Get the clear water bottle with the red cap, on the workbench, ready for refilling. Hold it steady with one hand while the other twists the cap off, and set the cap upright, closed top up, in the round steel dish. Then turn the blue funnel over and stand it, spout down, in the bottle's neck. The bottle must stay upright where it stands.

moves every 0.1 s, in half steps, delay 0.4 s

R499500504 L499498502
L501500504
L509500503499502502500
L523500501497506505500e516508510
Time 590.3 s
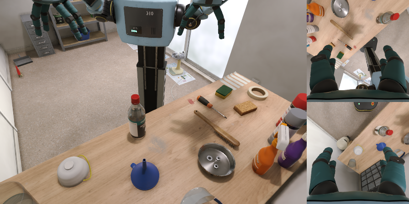C542 R428546390500600500598500480112t519434631i519566631m481566631r481434631e419520461 L537550402500600500402500519112t519566631i519434631m481434631r481566631e584516459

L542502500495512510500e529512520
L560506498491518513500e543520531
L573514501487526519500e558534541
L582526502484534524500e568550546
L582540502480544529500e576568550
L574556502476554532500e579586547
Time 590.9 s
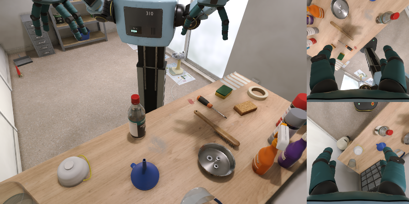C542 R428546390500600500598500480112t519434631i519566631m481566631r481434631e419520461 L543550401495600498403496525112t519566631i519434631m481434631r481566631e588518462

L553572503469566537500e577606539
L521586500462580541500e569626527
L475594499453596544500e555644508
L422592499443608547500e536658483
L370582500434614550500e511660453
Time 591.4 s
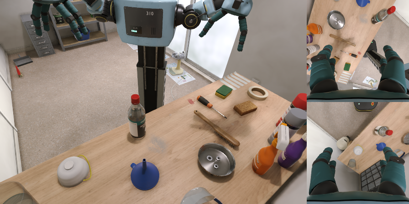C542 R428546390500600500598500480112t519434631i519566631m481566631r481434631e419520461 L558559401472595489418483555112t519566631i519434631m481434631r481566631e604533472

L329562502432614552500e485652425
L307542505441604554500e459634402
L299524505461590550500e433606378
L303516506483576539500e413568366
L310514508499564525500e401530367
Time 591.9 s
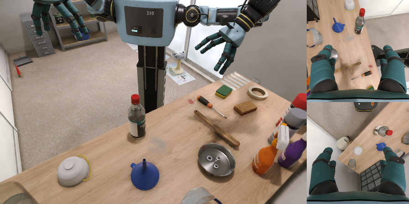C542 R428546390500600500598500480112t519434631i519566631m481566631r481434631e419520461 L543576400434574491483497598112t519566631i519434631m481434631r481566631e611564468

L318518514509556508500e389494371
L327522522508552491500e382462381
L339530528503546476500e378434395
L359536531495540464500e374410411
Re503506495 L386542523486534454500e377392433
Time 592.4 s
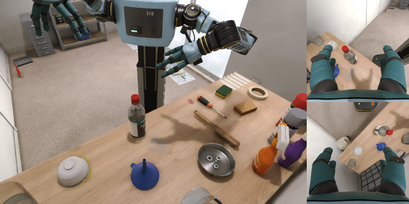C542 R428546390500600500598500480112t519434631i519566631m481566631r481434631e419520461 L499581402421555527540512591112t519566631i519434631m481434631r481566631e594578442

L415542509478526448500e382380455
L445540492472518444500e385378474
L473530473465510442500e394376495
L495518456462502443500e403382511
L513502441459498448500e415390524
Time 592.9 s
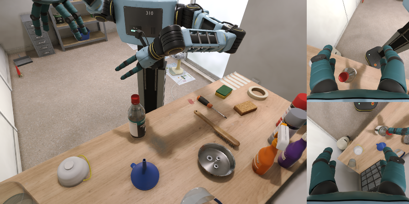C542 R428546390500600500598500480112t519434631i519566631m481566631r481434631e419520461 L475589407446572543565503576112t519566631i519434631m481434631r481566631e569561425

L524488436459494454500e426402531
L532474434460490460500e435416534
L534466439462490466500e446430535
L534462446468490472500e456446532
L527466458475490479500e466460525
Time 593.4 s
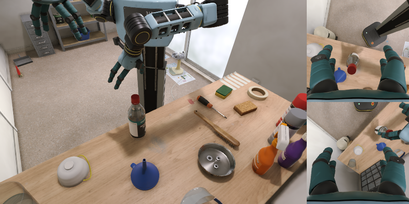C542 R428546390500600500598500480112t519434631i519566631m481566631r481434631e419520461 L474593396483596521567496574112t519566631i519434631m481434631r481566631e550537426

L521474473483492484500e474474518
L512484486
L507492496494498495500
hold
hold
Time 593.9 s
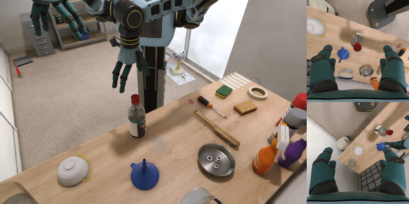C542 R428546390500600500598500480112t519434631i519566631m481566631r481434631e419520461 L480586386499600502563499578112t519566631i519434631m481434631r481566631e541526433

hold
hold
hold
L501498504
L502498506
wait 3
R490514507499510490500t500501500i500499500m500499500r500501500 L501504504t500493500i500507500m500507500r500493500
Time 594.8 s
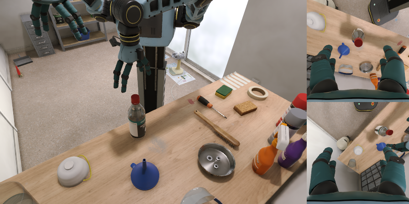C542 R428546390500600500598500480112t519434631i519566631m481566631r481434631e419520461 L481586386500600500562500578112t519566631i519434631m481434631r481566631e541525433

R480530508498522480500t500508503i500488504m500488504r500512504e436504516 L501508504t500488500i500512500m500512500r500488500e503512491
R470554511499536463500t500502500i500498500m500498500r500502500 L501512504t500488500i500512500m500512500r500488500e505516488
R469576514499546450500t500510503i500484504m500484504r500516504 L499514504t500489500i500511500m500511500r500489500e507520488
R477606515506558438500t500497499i500504499m500504499r500496499 L499518504t500489500i500511500m500511500r500489500e507520488
R492630515512564429500t500497499i500505498m500505498r500495498e362572540 L501518504t500489500i500511500m500511500r500489500e507520488
R512648511517564426500 L503520503t500489500i500511500m500511500r500489500e507520488
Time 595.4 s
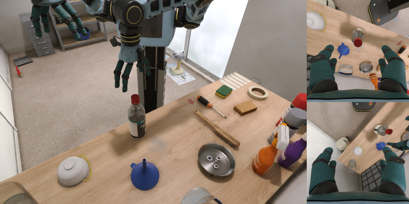C542 R427549391506600499596494474107t519438633i519561633m481561633r481439633e410520464 L481587386500600500562500578099t519557631i519442631m481442631r481558631e542525433

R530654508523560426500 L505522503t500489500i500511500m500511500r500489500e507520488
R544656505526556429500t500499499 L503522503t500490500i500511500m500511500r500489500
R554656504531550430500 L505524503t500495500i500505500m500505500r500495500
R562654504533546431500 L506522505t500496500i500505500m500505500r500495500
R568652502538542432500 L506520505t500496499i500506499m500506499r500494499
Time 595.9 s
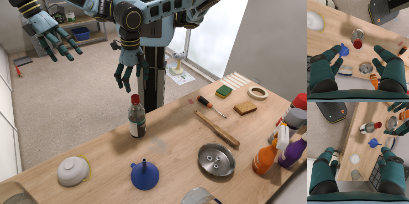C542 R425573392547588494567460438110t519437632i519563632m481563632r481437632e385533472 L481590386500600500562500578067t519541631i519457631m481457631r481543631e544529431

R573650501542538431500 L505518503t500484497i500523495m500523495r500477495
R577650499545534430500 L503516503t500494499i500509499m500509499r500491499
R581646498549528428500 L503514503t500504501i500497501m500497501r500503501
R580640496551524426500 L503510503i500490502m500490502r500510502
R577622497550520430500 L503508503
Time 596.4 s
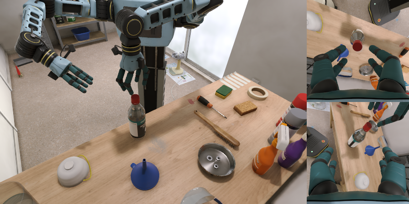C542 R437603392580559490521456413112t519436631i519564631m481564631r481436631e377554470 L481595387500600500562500578047t519531631i519468631m481468631r481532631e544531429

R568604498544516438500 L505506503t500502500
R561578500531510457500 L503506503e503518491
R550558499517506474500 L503506503r500501500e507522489
R534534500 Le503518491
R519518500
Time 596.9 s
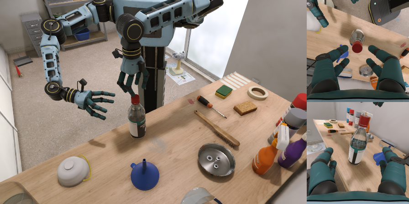C542 R453630391598518488490487401112t519436631i519564631m481564631r481436631e387583462 L481598387500600500562500578046t519532631i519469631m481469631r481531631e545531429

hold
hold
hold
R501498504
hold
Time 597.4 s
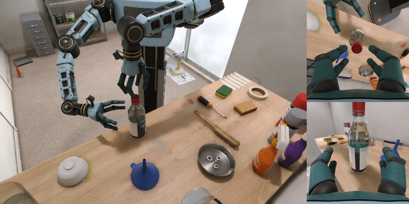C542 R460639390599504486486500401112t519436631i519564631m481564631r481436631e395593460 L481599387500600500562500578047t519532631i519469631m481469631r481532631e546534428

hold
R525496499t500504502i500495502m500495502r500505502 L501508502501508502500t500497499i500505499m500505499r500495499
R548496494t500513503i500481504m500481504r500519504 L501516502501518502500t500491498i500514497m500514497r500486497
R572496488t500506502i500491503m500491503r500509503 L502526501501526502500t500494499i500509498m500509498r500492498
R582498487t500517502i500473503m500473503r500527503 L502532501500528500500t500500501i500498501m500498501r500502501
R581500490500500500500t500498498i500505497m500505497r500495497 L502532501498522501500
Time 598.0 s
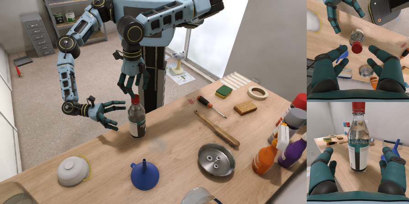C542 R462639390599504485485500401108t519438632i519562632m481562632r481438632e395593460 L481599387500600500564500577044t519530631i519470631m481470631r481530631e546534428

R569500493t500497497 L501532502498514501500t500503501
R555500496t500495497i500511496m500511496r500489496 L501530504
R543500497t500499499i500504498m500504498r500496498 L501526504i500499500m500499500r500501500
R527500500t500518502i500474501m500474501r500526501 L501518504
Rt500501500i500499499m500499499r500501499 L501510502500500500500
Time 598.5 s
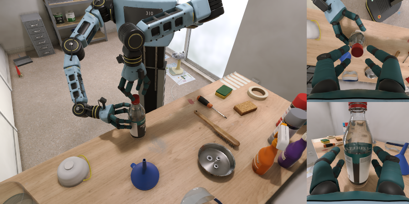C542 R476639387599504486486500401089t519446632i519551634m481551634r481449634e403594457 L481605386499600500574500567040t519528631i519472631m481472631r481528631e546537426

Rt500513500i500481500m500481500r500519500
Rt500499498i500508498m500508498r500492498 Lt500495500i500505500m500505500r500495500
Rt500508499
Rt500503500i500493499m500493499r500508499 Lt500495500i500505500m500505500r500495500
Rt500521497i500463493m500463493r500537493 Lt500495500i500505500m500505500r500495500
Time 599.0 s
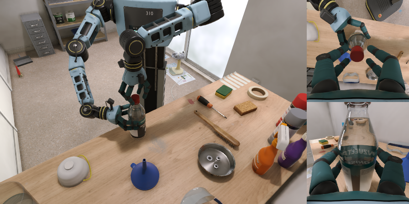C542 R481639386599504486486500401071t519455632i519543633m481543633r481457633e406595456 L481609386500600500575500566041t519529631i519471631m481471631r481529631e546539426

Rt500535491i500442479m500442479r500558479 Lt500495500i500505500m500505500r500495500
Rt500539488i500441474m500441474r500558474 Lt500495500i500505500m500505500r500495500
Lt500495500i500505500m500505500r500495500
Rt500536489i500442474m500442474r500555475 Lt500495500i500505500m500505500r500495500
Rt500534490i500444476m500444476r500553477 Lt500495500i500500499m500505500r500495500
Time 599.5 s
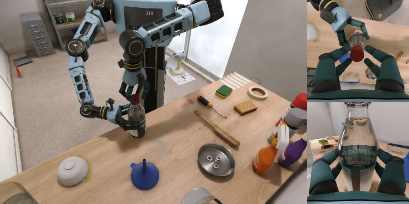C542 R482639387599504486486500401065t519460631i519541632m481541632r481460631e406595456 L481609387499600500575500566027t519521631i519478631m481478631r481522631e546539426

Rt500533491i500446478m500446478r500551479 Lt500495500m500505500r500495500
Rt500532492i500447479m500447479r500550480 Lt500495500i500499500m500501500r500495500
Rt500531493i500448480m500448480r500549481 Lt500500499r500495500
Lt500501499r500495500
Rm500448481r500548482 Lr500495500
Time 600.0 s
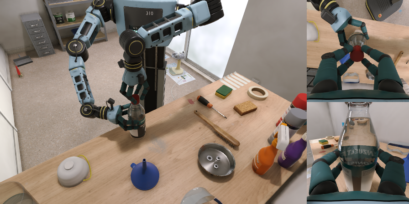C542 R482639387599504486486500401063t519461630i519541632m481541632r481461631e406595456 L481609387499600500575500566018t519514631i519480631m481484632r481515631e546539426

Lr500494499
Lt500487495i500522491m500523490r500480490
Lt500474485i500541475m500540473r500463472
Rt500530493i500449481m500449481 Lt500467476i500550458m500549456r500456455
Lt499473482i500543468m500540468r500461465
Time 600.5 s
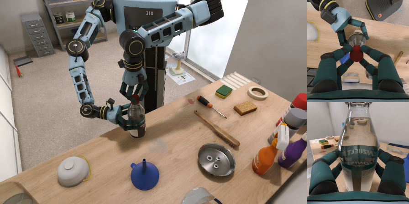C542 R482639387599504486486500401064t519461630i519541632m481541632r481461631e406595456 L481609387499600500575500566018t519514631i519479632m481483632r481510632e546539425

Lt499477487i500538475m500532477r500467474
Lt498475484i500542469m500535473r500465469
Lt498472481i500545464m500538468r500462463
Lt498471479i500547461m500540465r500460460
Ri500450482m500450482r500547483
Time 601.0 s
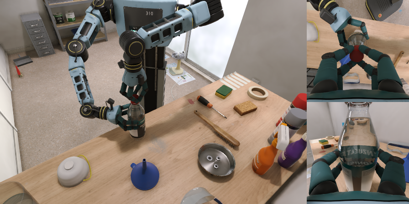C542 R481639387599504486486500401063t519461630i519541632m481541632r481461631e406595456 L481609386499600500575500566009t520509628i519484630m481492629r481504629e546539425

Lm500538466r500463463
L501494504500484500500
L501494504500456500500
L501494504500420500500e487486506
Rt500527495i500453484m500453484r500543486 L501494504499386498500m500537467r500464465
Rt500524496i500458487m500458487r500540488 L503494503501362498500
Rt500522497i500460489m500461489r500537490 L503494503501350498500e481476512
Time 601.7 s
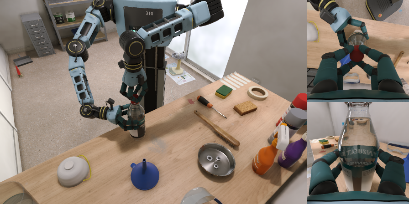C542 R482639386599504486486500401062t519462630i519540632m481541631r481462631e407595455 L481609386499600500570501571009t520509628i519484630m481493628r481501628e546539426

Rt500521497i500462490m500463490r500535491 L503494503499346498500
Rt500520497i500464490m500464491 L502494501499346498500i501546461m501535470r501465466e485486507
Ri500464491r500534492 L502494501499346498500
L502494501501346498500t497471480i501546460m500537464r500464462e494502500
L502494501501346498500
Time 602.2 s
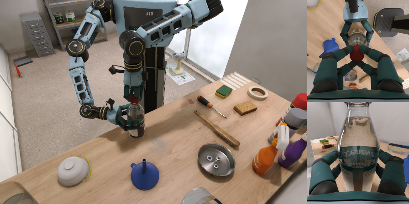C542 R482639386599504487487500401062t519462630i519540632m481540631r481461631e407595455 L481609387499600500500500600009t521509628i519484630m481495628r481501628e544534428

L502494501502346499500e497506497
L502494501499346498500
L502496501499346498500e499506498
L502496501499348498500
L502496501500348500500i501546461e499506498
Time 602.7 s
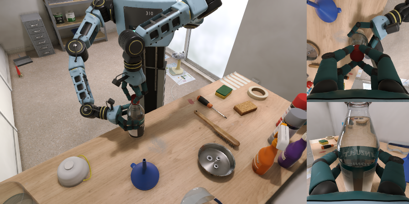C542 R482639386599504486486501401062t519461630i519540632m481540631r481461631e406595455 L481609387500600500412500548009t521509628i519484630m481496628r481502628e542533428

L504496501500348500500i501546461m500536465e499506498
Ri500465491m500465491 L504496501499346498500t496471480i502546461e501506498
L505496503499346498500i502546460e499504498
L505496503499346498500i502546461
L505496503499348498500i502546461e498502499
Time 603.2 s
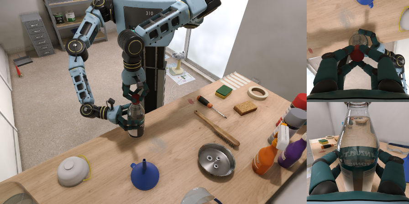C542 R482639386599505486486500401062t519461630i519540632m481540631r481461631e406595455 L481609387500600500422500438009t521509628i519484630m481496627r481502628e542533428

L505496503501348498500i502546461
L505496503501348498500i502546461e497504497
L505496503501348496500i502546461e496502499
L506496505501348496500i502546461e495504497
L504494505503348497500i502546461m500536464
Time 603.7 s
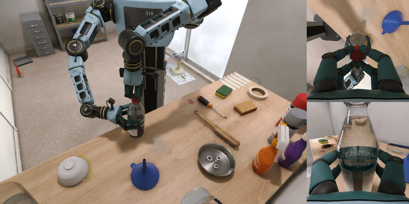C542 R482639387599504486486499401062t518461630i519540631m481540631r481461631e406595455 L481609386499600500517501401009t521510628i519484630m481496627r481502628e543533428

L504496505503348497500i502546461m500536465e489496504
L501498504502348499500i502546460
L503500503501372498500i502546460r500462461
L503500503500418500500i503546461
L503500503500460500500t498484492i502528485m500522485r500477484
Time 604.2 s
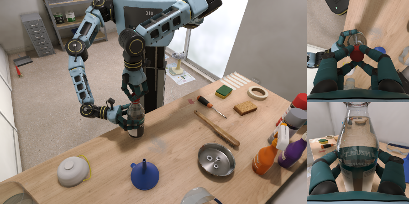C542 R482639387599504486486499401062t518461630i519539631m481540631r481461631e406595456 L481608387499600500595501467009t520510628i519484630m481496628r481502628e542532429

Lt501500500i500501500m500501500r500499500
Lt500502500i500498500m500498500r500502500
Lt499504500i500497500m500496500r500504500
Lt499512501i500491500m500484502r500519502
Lt499524502i500481500m500469503r500534502
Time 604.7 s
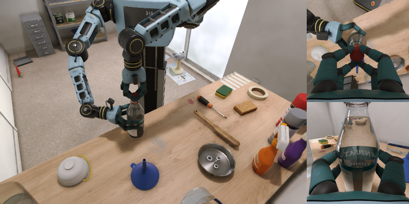C542 R481639386599504486486499401062t519461630i519540631m481540631r481461631e406595456 L481608386499600500597501524011t521510629i519483630m481496628r481503628e541530430

Rm500466492r500533492 Lt498521502i500480499m500465503r500528502
Rt500520498i500467492 Lt498511501i500486499m500468500r500516501
Lt499501500i500500499m500491500r500505500
Li500506500m500503500
Lt500499500m500508501
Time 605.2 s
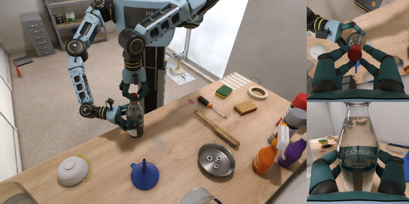C542 R481639386599504485485500401062t519461630i519539631m481540631r481461631e406595456 L481608386499600500597501524043t520528631i519469631m481478630r481524631e541530430

Rt500521497i500464491m500464491r500535491
L502498506506504500500
L501496510515512502500
R503498503 L501494516526522504500
L502494520535528506500
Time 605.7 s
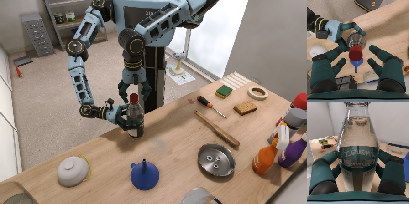C542 R481639386599504486486500401062t519461631i519540631m481540631r481461631e406595456 L481608386499600500597501524051t519533631i519465631m481465631r481533631e541530430

L502494520535528506500t500497500i500505500m500505500r500495500
L501494516530524503500t500487497i500520496m500520496r500480496
L502496512520516502500t500494499i500508499m500509499r500491499
L501498510t500502501i500497501m500497501r500503501
L502500506504504501500t500507502i500491502m500492501r500510502
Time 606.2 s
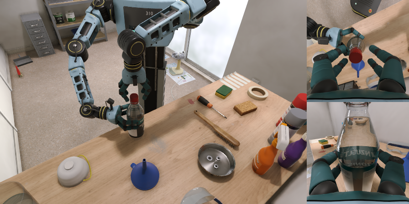C542 R481639386599504486486500401062t519461631i519539631m481540631r481461631e406595456 L481607389498599515599500513050t519533631i519466631m481467631r481533631e540535427

Lm500493501
Lm500497500r500504500
L503498503r500501500
Lm500501500
L499496504
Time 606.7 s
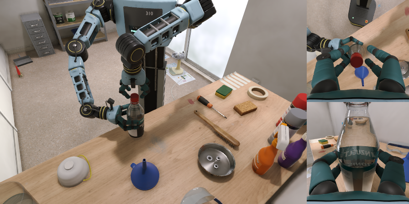C542 R481639386599504486486500401062t519461631i519539631m481540631r481461631e406595456 L481607391499596526600500503043t519530631i519471631m481470631r481529631e539539426

L497496505
Lt500494500i500506500m500506500r500494500
Lt500496499i500505499m500506499r500494499
L501498504t500483495i500525493m500525493r500475493
Lt500495500i500505500m500505500r500495500
Lt500497501i500503501m500497501r500501501
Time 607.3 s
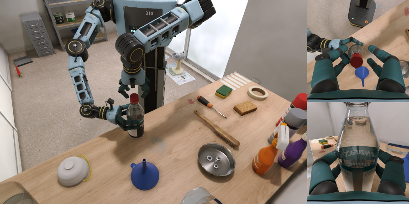C542 R481639386599504486486500401062t519461631i519539631m481540631r481461631e406595456 L480606391499596527600500503041t519529631i519472631m481471631r481529631e538538426

Lt500498500i500504500m500510498r500491498
Lt500481492i500528487m500533486r500468486
Lt500470483i500543469m500548469r500454469
L501500504500498500500t500476486i500535474
L501498504500494500500t500512505i500481507m500503500r500499501
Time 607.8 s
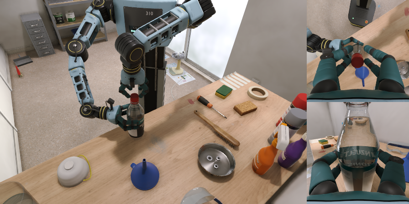C542 R481639386599504486486500401062t519461631i519539631m481540631r481461631e406595456 L480606391499596526600500503022t519521631i519482630m481475631r481523631e538538426

L501498502500488500500t500513506i500480508
L501498502500484500500i500480507m500504500
L501498502500480500500m500506500r500497501
L499496502498478501500i500495501m500507499
L499492502498478501500i500499501m500508499r500496500
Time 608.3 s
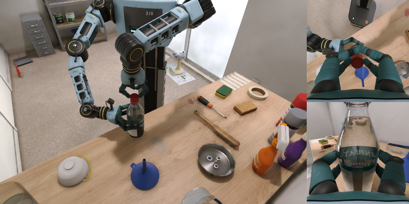C542 R481639386599504486486500401062t519461631i519540631m481540631r481461631e406595456 L480606391498596527600500507015t519518630i519486629m481476632r481522631e539538426

L501484502500480500500m500509498
L501474502500484500500r500495499
L501466502t500499500i500501500m500510498r500494498
L501462504m500510497
L501474504r500497499
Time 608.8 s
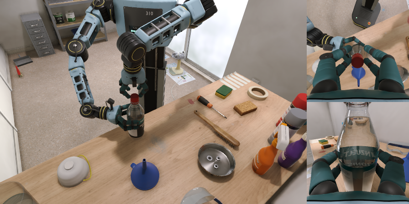C542 R481639386599504486486500401062t519461631i519540631m481540631r481461631e406595455 L480605391495596526598500520026t519521631i519479631m481476632r481523633e540537426

Lm500498500r500501500
Lm500495501r500502500
hold
hold
L503500503500526500500t500511500i500489500m500487500r500512500
